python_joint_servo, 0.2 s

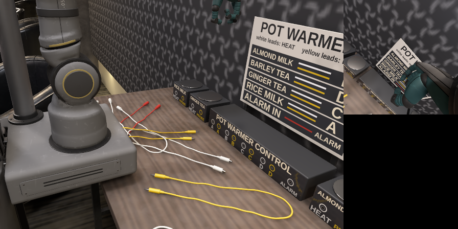R joints -2 -11 -5 102 1 52 -4, 459 -6 1196, 0 0 -100, 100 0 0, 11, tips 14 23 90, 14 56 91, 5 37 62. Torso joints 571. Base. Camera -15 -623 1301, 42 79 -45, 89 -45 5
arm.servo_j([-0.033, -0.198, -0.083, 1.784, 0.020, 0.909, -0.061])
arm.gripper.move(0.011)
arm.move_thumb(0.014, 0.023, 0.090)
arm.move_index(0.014, 0.056, 0.091)
arm.move_middle(0.005, 0.037, 0.062)
torso.move(0.571)
base.move(0.000, 0.000, 0.000)

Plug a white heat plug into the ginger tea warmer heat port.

arm.servo_j([-0.029, -0.192, -0.080, 1.783, 0.016, 0.912, -0.040])
arm.move_middle(0.006, 0.037, 0.062)
